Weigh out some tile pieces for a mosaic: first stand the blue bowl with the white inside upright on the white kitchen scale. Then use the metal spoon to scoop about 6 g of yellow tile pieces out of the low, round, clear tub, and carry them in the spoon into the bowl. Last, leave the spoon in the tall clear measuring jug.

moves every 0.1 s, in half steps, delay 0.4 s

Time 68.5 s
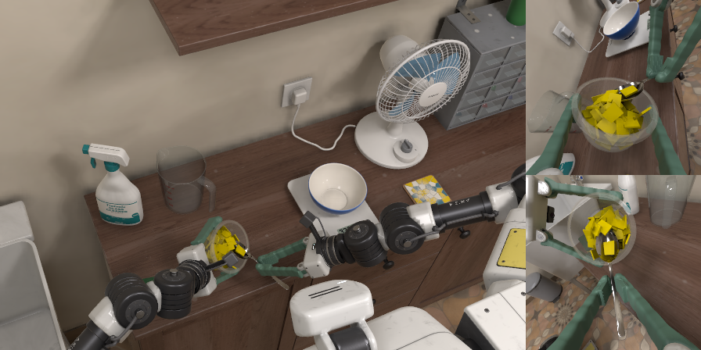C553 R517814423418557508522518596006e649737426 L497806432536556575535566434107e412784326

R488478501 L492490502495500483500
R488480501499500504500 L494490502493500483500
R490484501 L494494502494500487500
R494490502 L496496501497500490500
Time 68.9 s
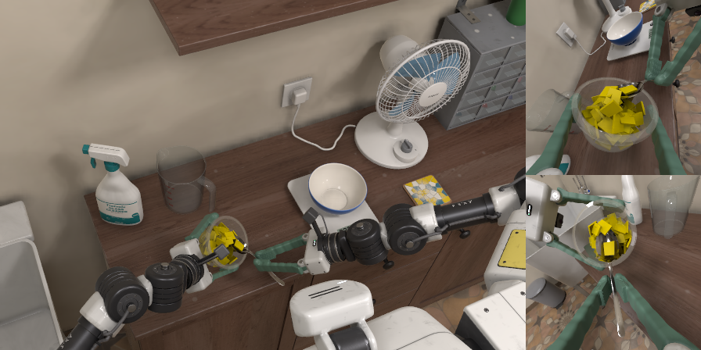C553 R515810424414551507519519596006e651738425 L495804433541555572541560431107e411782326

R498494501 L498498501
R500496500500498500500
R500498500
R500500500
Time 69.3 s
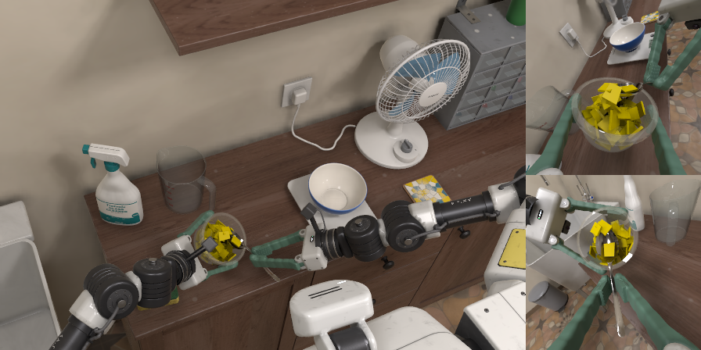C553 R512806424413549507518520596006e650737425 L494802433547553570547552429107e410782324

hold
hold
hold
hold
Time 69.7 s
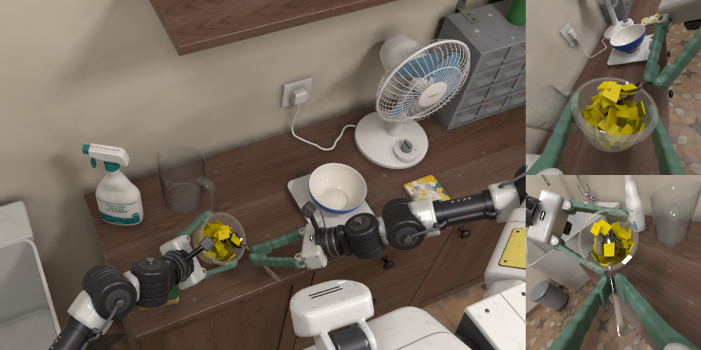C553 R512805425413549506518520596006e650737426 L494802433548553570548551429107e409782324

hold
hold
hold
hold
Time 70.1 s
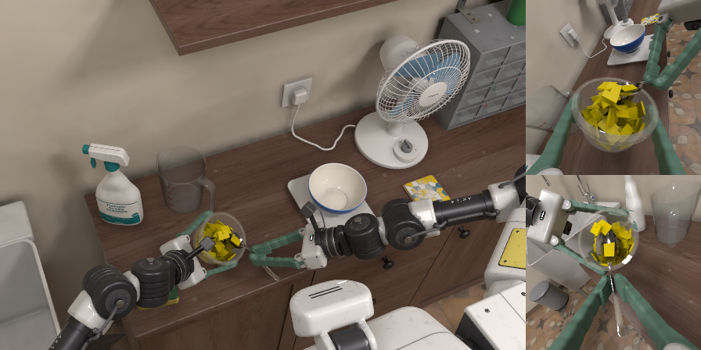C553 R512805424413549506518520596006e650737426 L494802433548553570548551429107e409782324

hold
hold
hold
hold
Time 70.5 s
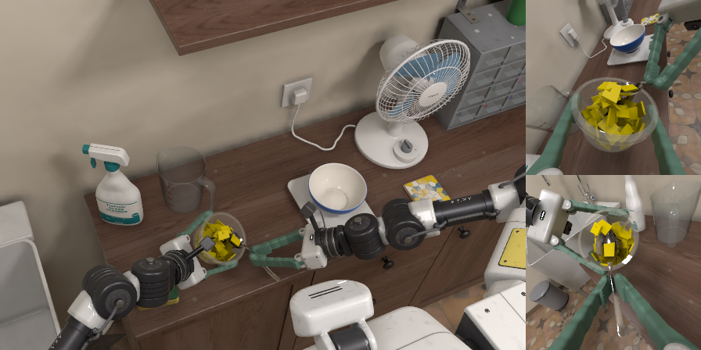C553 R512806424413549506518520596006e650737426 L494802433548553570548551429107e409782324

hold
hold
hold
hold
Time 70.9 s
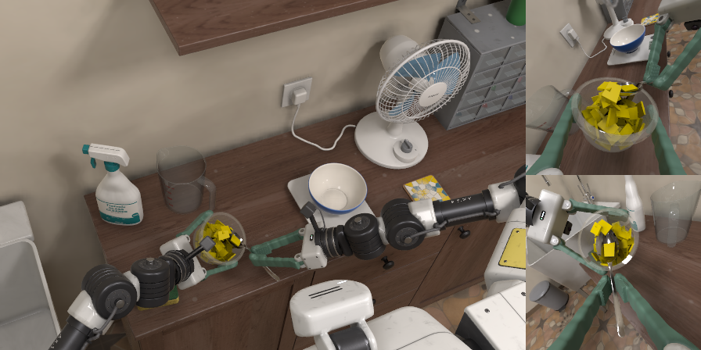C553 R512806424413549506518520596006e650737426 L494802433548553570548551429107e409782324

hold
hold
hold
hold
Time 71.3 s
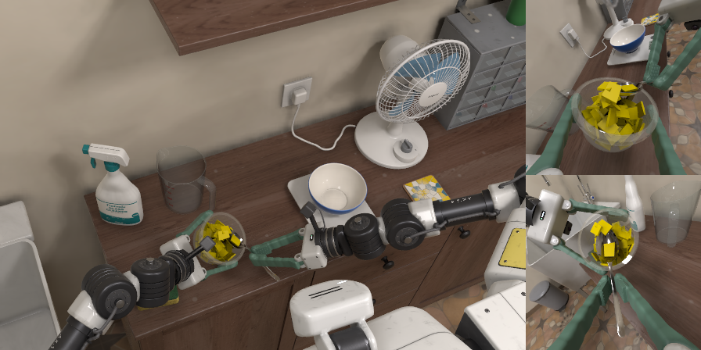C553 R512806424413549506518520596006e650737426 L494802433548553570548551429107e409782324

hold
hold
hold
hold
hold
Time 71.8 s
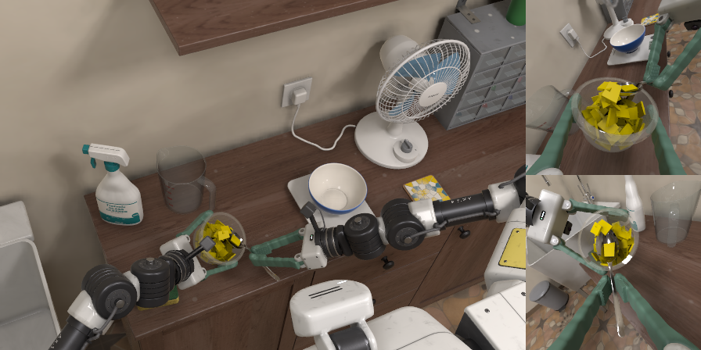C553 R512806424413549506518520596006e650737426 L494802433548553570548551429107e409782324

hold
hold
hold
hold
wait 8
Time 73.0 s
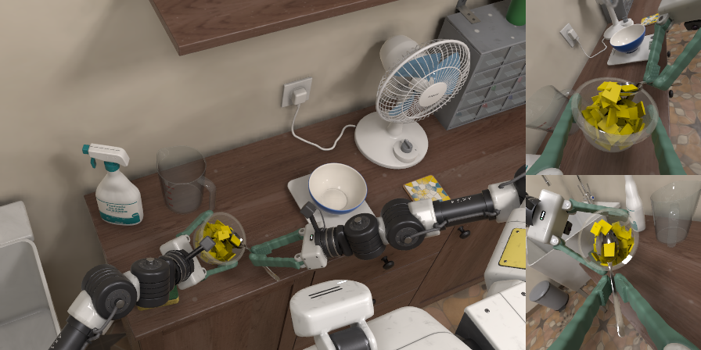C553 R512806424413549506518520596006e650737426 L494802433548553570548551429107e409782324

hold
hold
hold
hold
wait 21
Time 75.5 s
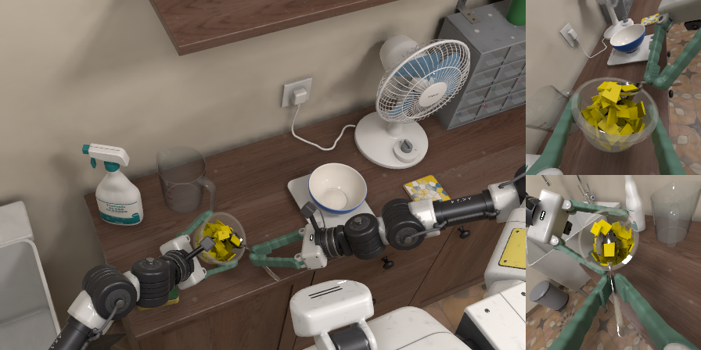C553 R512806424413549506518520596006e650737426 L494802433548553570548551429107e409782324

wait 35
L498500501499500496500
R498498499499502498500 L498502501495498491500
R494496500500504494500 L496506501494498485500
R490496501501504489500 L494510502495500483500
R490496501501504487500 L490512503494500479500
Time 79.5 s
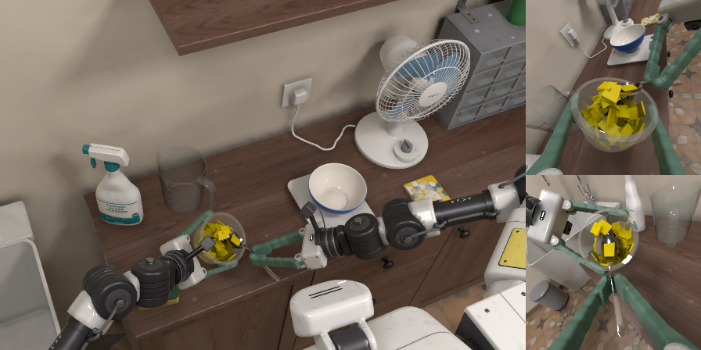C553 R512806424413549506518520596006e650737426 L494802433548553570548551429107e409782324

R490494503501504487500 L490512501491500477500
R490494503501502487500 L492512502491500477500
R490496503502502487500 L494512502492500479500
R492498502502502491500 L496510501494500485500
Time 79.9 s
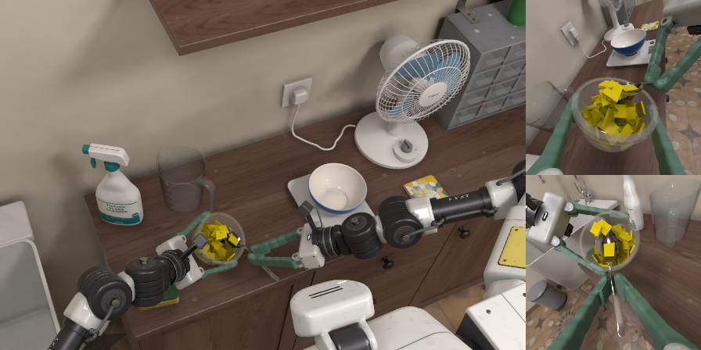C553 R511805424415552508520519596006e648735427 L493803434553550568553543427107e409784322

R494498500500502494500 L496504501497498490500
R498496501
Re494490502 L500500500499500498500
hold
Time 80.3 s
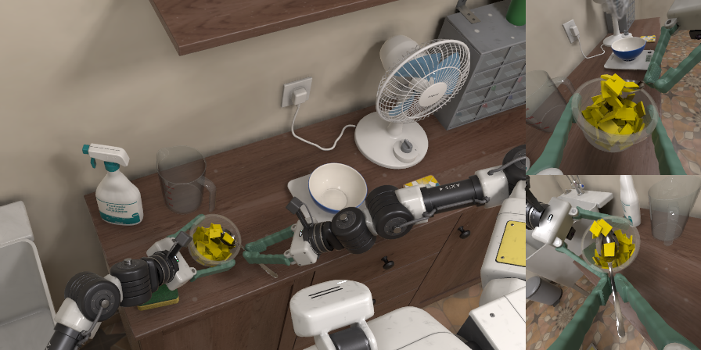C553 R509804425421560510524516596006e641730430 L492806434561545565559529425107e410786319

hold
hold
hold
hold
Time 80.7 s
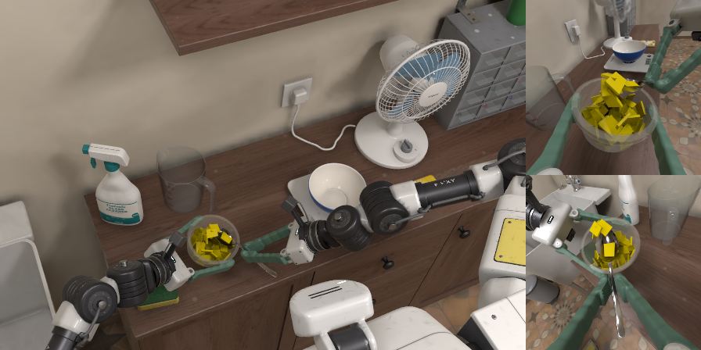C553 R508804425423562511526515596006e639728431 L491807434563543565561525425107e410787318

hold
hold
hold
hold
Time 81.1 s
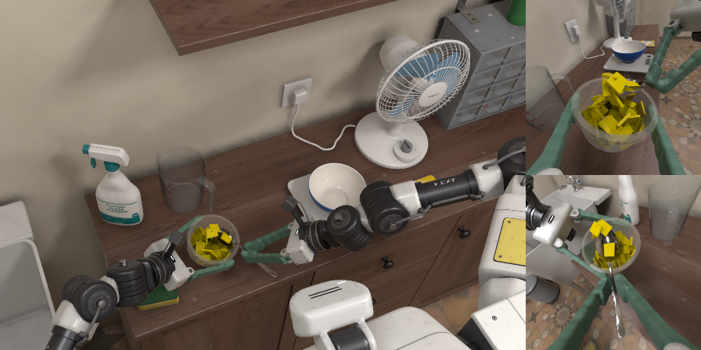C553 R508804425423562511525515596006e639727431 L491807434563543565561525424107e410787318

R499500498503502495500 L499500498
R501498496505504488500 L499502498499502498500
R500494494507506479500 L499506498499502496500
R503492495509508473500 L498508499498500494500
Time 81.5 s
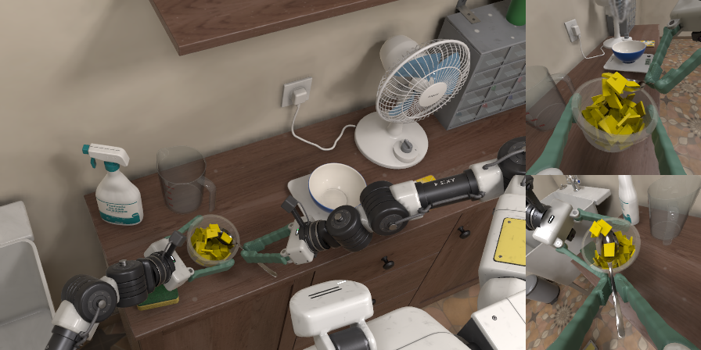C553 R508804425423562511525515596006e639727431 L491807434563543565561525424107e410787318

R505490494513510465500 L498510501498500494500
R505490494515510458500 L496512501498500494500
R501488496516510456500 L498512501498500492500
R501486496518508455500 L498512499498500492500
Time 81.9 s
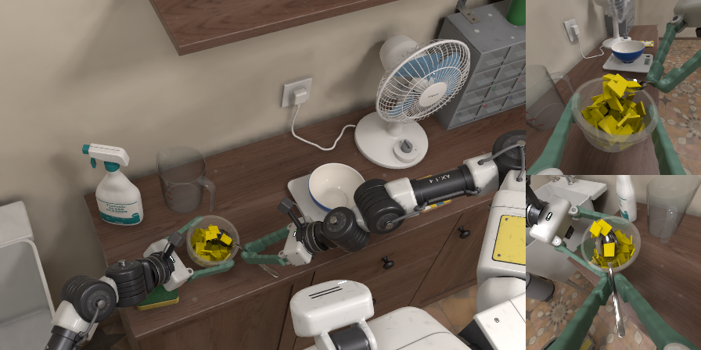C553 R509803425428568515529510595006e633723433 L491808434564543564560524424107e410787318

R501484498520506455500 L498512499498500492500
R499484498520504455500 L498514501496498493500
R497484497517504458500 L500512500496500493500
R497486497514502463500e387454439 L500510500498500494500
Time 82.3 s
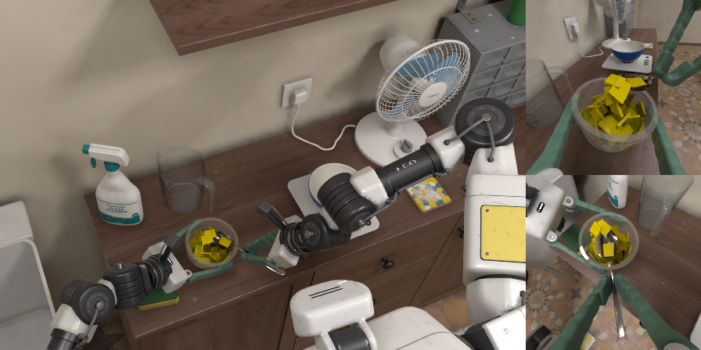C553 R509801423451583526535492593006e607704435 L491810434566540563561520423107e411789317

R497490497511500472500e415460445 L498508501499500496500
R498492499509498481500e444470458 L500504500
Re472482475
R500498500501500498500 L502500499499500498500
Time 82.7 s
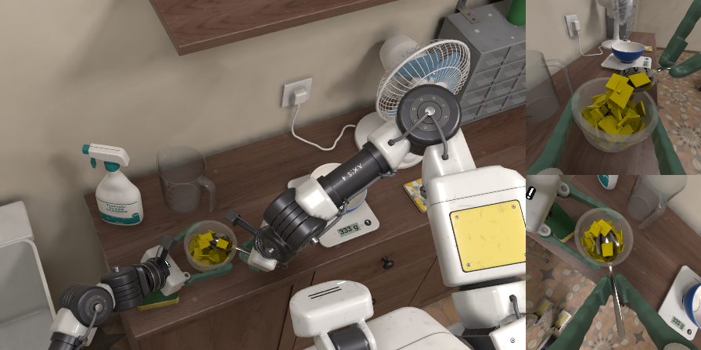C553 R509798423480590539532468589006e576689425 L490813434568538562562514423107e412790316

hold
L500500500500500500500
hold
hold
